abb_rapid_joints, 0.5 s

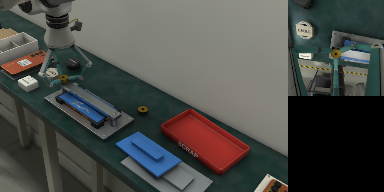R joints 87 7 -115 105 79 -67 -151, 445 112 36, 0 0 -100, -31 -95 0, 23, tips 0 -18 165, 15 9 166, -16 9 166. Torso joints 444. Base. Camera -36 -615 623, 62 53 -58, 68 -73 6
MoveAbsJ [86.7,7.5,-115.1,105.3,78.7,-66.6,-151.1], vmax, fine, tool0;
g_MoveTo 23.0;
Set_thumb [0.0,-17.7,165.1];
Set_index [15.5,8.7,165.9];
Set_middle [-15.8,9.0,165.5];
Set_torso [444.0];
Set_base [0.0,0.0,0.0];

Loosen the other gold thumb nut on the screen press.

MoveAbsJ [85.0,8.3,-113.1,105.3,77.6,-68.7,-126.0], vmax, fine, tool0;
g_MoveTo 29.4;
Set_thumb [0.0,-21.7,165.6];
Set_index [18.1,10.2,166.3];
Set_middle [-18.3,10.7,165.6];
Set_base [0.1,0.1,0.0];
